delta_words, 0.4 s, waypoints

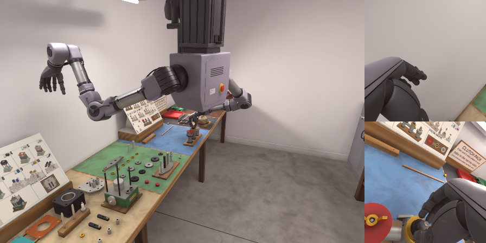R 92 668 1703, 1 100 0, -68 1 73, 21, tips 15 29 124, 22 65 125, 5 65 125, -11 40 66, -27 38 59. L -635 248 1120, 0 100 0, 80 0 -60, 96, tips 15 12 123, 26 -105 124, 5 -106 125, -16 -106 122, -40 -102 103. Base. Camera 1618, 0 35 94, 100 0 0

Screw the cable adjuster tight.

R up 1 away 1 ccw 38 open 1t500500500i500500500m500501500r500500500l500500500 L right 0 tipaway 0t500500500 B500500500
